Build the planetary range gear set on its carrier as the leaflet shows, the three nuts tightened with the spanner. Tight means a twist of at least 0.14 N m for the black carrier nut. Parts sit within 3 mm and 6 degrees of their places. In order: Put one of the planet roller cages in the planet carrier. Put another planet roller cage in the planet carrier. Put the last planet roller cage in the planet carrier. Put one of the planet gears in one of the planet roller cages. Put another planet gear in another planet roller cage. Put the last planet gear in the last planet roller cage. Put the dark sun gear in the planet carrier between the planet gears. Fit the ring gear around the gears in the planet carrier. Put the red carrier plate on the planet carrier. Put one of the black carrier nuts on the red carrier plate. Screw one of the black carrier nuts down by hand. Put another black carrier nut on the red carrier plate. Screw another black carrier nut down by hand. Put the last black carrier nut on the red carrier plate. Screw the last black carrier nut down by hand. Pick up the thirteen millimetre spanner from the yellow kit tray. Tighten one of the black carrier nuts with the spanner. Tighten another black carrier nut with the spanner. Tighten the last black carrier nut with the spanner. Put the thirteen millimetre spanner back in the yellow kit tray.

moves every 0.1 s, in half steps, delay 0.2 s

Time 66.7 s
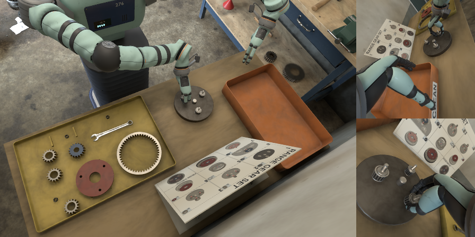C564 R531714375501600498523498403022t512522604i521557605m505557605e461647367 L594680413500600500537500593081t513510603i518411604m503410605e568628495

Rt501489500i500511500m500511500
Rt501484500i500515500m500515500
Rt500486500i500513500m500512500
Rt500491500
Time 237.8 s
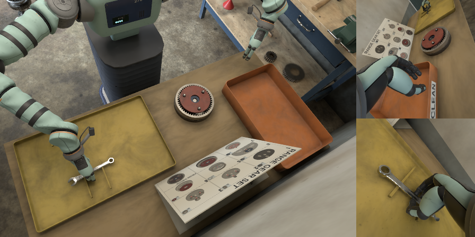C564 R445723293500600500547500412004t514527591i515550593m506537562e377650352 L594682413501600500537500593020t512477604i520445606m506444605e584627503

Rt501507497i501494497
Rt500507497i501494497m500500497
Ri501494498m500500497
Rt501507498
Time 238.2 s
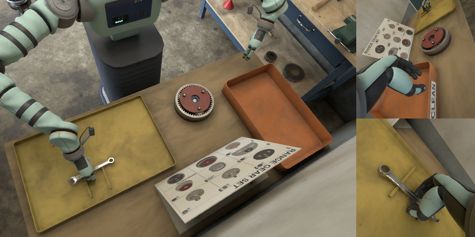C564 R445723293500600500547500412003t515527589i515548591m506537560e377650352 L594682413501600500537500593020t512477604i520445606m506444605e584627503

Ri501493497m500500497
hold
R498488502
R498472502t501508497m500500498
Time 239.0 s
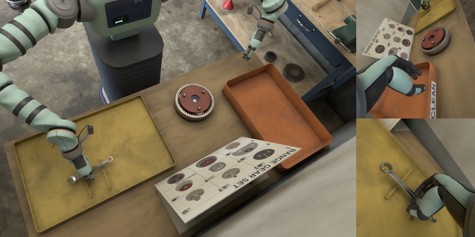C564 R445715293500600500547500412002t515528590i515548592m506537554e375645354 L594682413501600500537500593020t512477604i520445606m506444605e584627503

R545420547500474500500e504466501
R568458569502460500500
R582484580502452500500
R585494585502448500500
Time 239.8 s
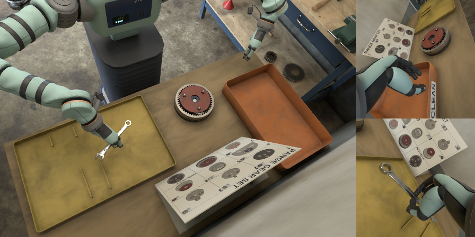C564 R471696318500600500585500448003t515528590i515548592m506538552e382641351 L594682413501600500537500593020t512477604i520445606m506444605e584627503

R585498585506450501500e574510472
R585500585506450501500e582516473
R585500585506450501500
R585500585508450502500
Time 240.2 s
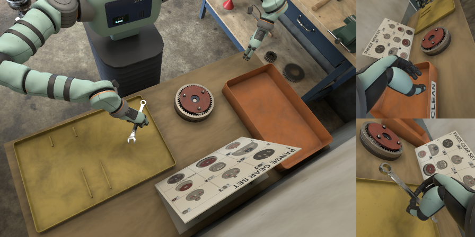C564 R490696337498600502599503484003t515528590i515548592m506538552e397643345 L594682413501600500537500593020t512477604i520445606m506444605e584627503

R583500584509450504500
R583500585509450504500
R583500584507450504500
R582502582507452504500
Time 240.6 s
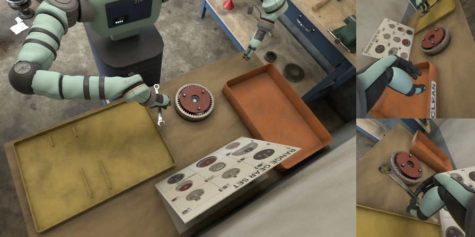C564 R509697356493600506597506523003t515528590i515548592m506538552e420648342 L594682413501600500537500593020t512477604i520445606m506444605e584627503

R570510573508458502500
R553524557508468502500
R531534536504480501500
R511532515500490500500
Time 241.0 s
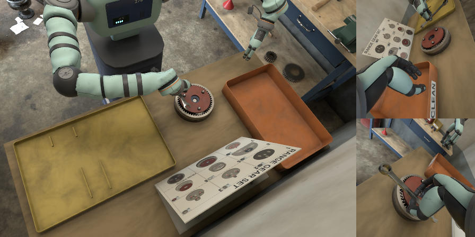C564 R526699373487599509583506555003t515528590i515548592m506538552e443654347 L595682413501600500537500593020t512477604i520445606m506444605e584627503

R499522504
hold
R498500502
hold
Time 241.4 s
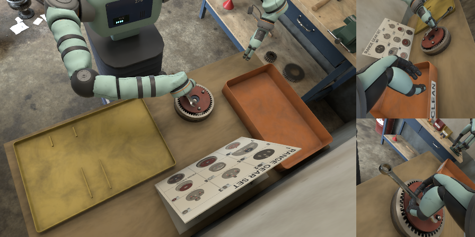C564 R529706376485598509579506561003t515528590i515548592m506538552e446658349 L594682413501600500537500593020t512477604i520445606m506444605e584627503

hold
R500500498500498492500
R501506496499496487500
R501508496501496488500
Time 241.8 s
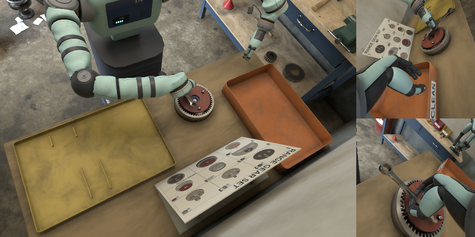C564 R530706376486599509579506561003t515528590i515548592m506538552e446659349 L595682413501600500537500593020t512477604i520445606m506444605e584627503

R503504497500498490500
R507502495
R509500496
R510500494
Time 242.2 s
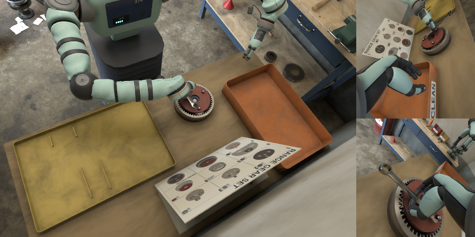C564 R531708375494599509578499563003t515528590i515548592m506538552e445662349 L594682413501600500537500593020t512477604i520445606m506444605e584627503

R508498494
R508498494
R508498494
hold
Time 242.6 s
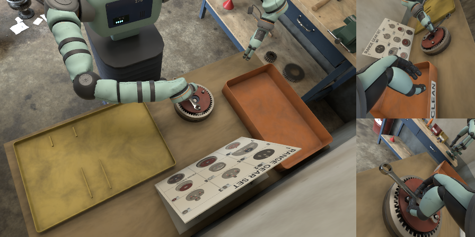C564 R534709373494599509578499563003t515528590i515548592m506538552e447663350 L595682413501600500537500593020t512477604i520445606m506444605e584627503

hold
hold
hold
hold
R496498501
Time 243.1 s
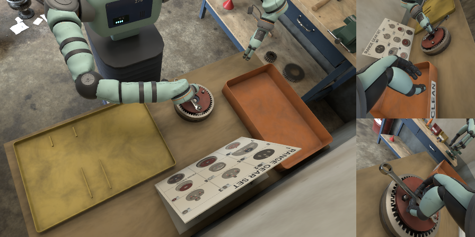C564 R535709372494599509578499563003t515528590i515548592m506538552e448663350 L594682413501600500537500593020t512477604i520445606m506444605e584627503

hold
R496496501
hold
hold
R508496508500520500500e500490500
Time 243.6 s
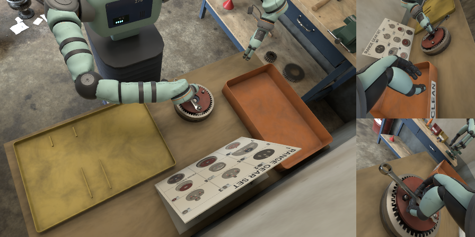C564 R534709372494599509578499563003t515528590i515548592m506538552e447663350 L594682413501600500537500593020t512477604i520445606m506444605e584627503

R519496517500542500500e498480498
R523496517500550498500e501472496
R523496515500550498500
R524494512500550500500
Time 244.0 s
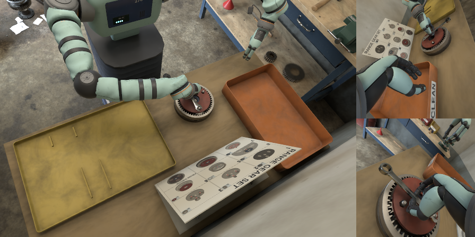C564 R538709375496599510591499541003t515528590i515548592m506538552e447658350 L594682413501600500537500593020t512477604i520445606m506444605e584627503

R525494508500550500500
R525496506500550498500
R528496504500550498500
R529496500500550500500
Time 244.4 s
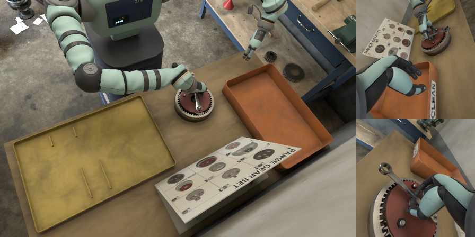C564 R544709377500599511600500504003t515528590i515548592m506538552e451650351 L594682413501600500537500593020t512477604i520445606m506444605e584627503

R527496498498550500500
R526496496498550500500
R525496491500550498500
R523496491500544498500
